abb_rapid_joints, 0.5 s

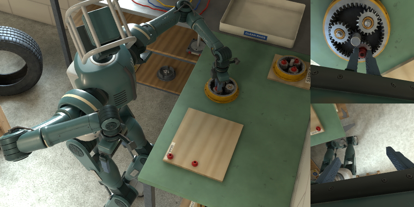R joints 18 118 16 126 -48 99 -141, 260 -325 335, 0 0 -100, 0 -100 0, 110. L joints 87 75 -99 108 -94 79 -108, 406 380 59, 0 0 -100, 62 -78 0, 18. Torso joints 409. Base. Camera 730 -944 1500, -29 58 -76, 90 43 -2
T_ROB_R: MoveAbsJ [17.5,117.7,16.0,126.3,-47.5,99.1,-140.5], vmax, fine, tool0;
T_ROB_R: g_MoveTo 110.0;
T_ROB_L: MoveAbsJ [87.1,75.1,-99.1,107.5,-94.2,79.0,-108.4], vmax, fine, tool0;
T_ROB_L: g_MoveTo 17.6;
Set_torso [409.4];
Set_base [0.0,0.0,0.0];

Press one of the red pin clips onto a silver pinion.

T_ROB_R: MoveAbsJ [16.3,118.4,16.6,126.1,-47.5,98.4,-140.7], vmax, fine, tool0;
T_ROB_L: MoveAbsJ [87.0,74.0,-103.0,106.1,-95.4,75.0,-108.4], vmax, fine, tool0;
T_ROB_L: g_MoveTo 7.7;
Set_base [0.0,0.1,0.0];
